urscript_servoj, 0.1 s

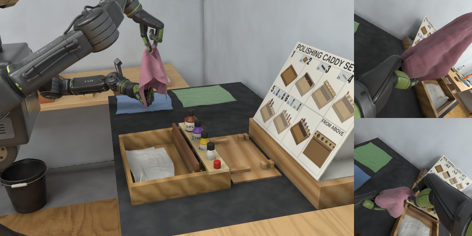R joints 116 -4 -83 70 79 -89 73, 502 131 329, -1 7 -100, 100 4 -1, 0, tips 15 38 125, 17 52 126, 6 45 63, -10 43 56, -22 42 51. L joints 11 54 -17 110 -71 32 -152, 470 167 125, 0 -97 -23, -100 0 1, 0, tips 15 -37 125, 17 -52 126, 6 -44 64, -9 -41 58, -21 -40 52. Torso joints 370. Base. Camera 332 -1124 591, 18 91 -39, 98 -21 -5
servoj([2.0302, -0.0687, -1.4479, 1.2148, 1.3817, -1.5546, 1.2742]) # right
rq_move(255) # right
set_thumb([0.015, 0.038, 0.125]) # right
set_index([0.017, 0.052, 0.126]) # right
set_middle([0.006, 0.045, 0.063]) # right
set_ring([-0.010, 0.043, 0.056]) # right
set_little([-0.022, 0.042, 0.051]) # right
servoj([0.1974, 0.9472, -0.3028, 1.9191, -1.2311, 0.5635, -2.6540]) # left
rq_move(255) # left
set_thumb([0.015, -0.037, 0.125]) # left
set_index([0.017, -0.052, 0.126]) # left
set_middle([0.006, -0.044, 0.064]) # left
set_ring([-0.009, -0.041, 0.058]) # left
set_little([-0.021, -0.040, 0.052]) # left
set_torso([0.370])
set_base([0.000, 0.000, 0.0000])

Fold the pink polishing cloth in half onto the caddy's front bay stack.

servoj([2.0536, -0.0601, -1.4855, 1.2249, 1.4173, -1.5268, 1.2835]) # right
set_thumb([0.016, 0.051, 0.121]) # right
set_index([0.019, 0.039, 0.121]) # right
set_ring([-0.011, 0.042, 0.056]) # right
servoj([0.2005, 0.9814, -0.2820, 1.9123, -1.2215, 0.5903, -2.6613]) # left
set_thumb([0.016, -0.052, 0.120]) # left
set_index([0.019, -0.039, 0.121]) # left
set_middle([0.006, -0.045, 0.062]) # left
set_ring([-0.010, -0.042, 0.057]) # left
set_little([-0.021, -0.041, 0.051]) # left
set_base([0.000, 0.000, -0.0001])
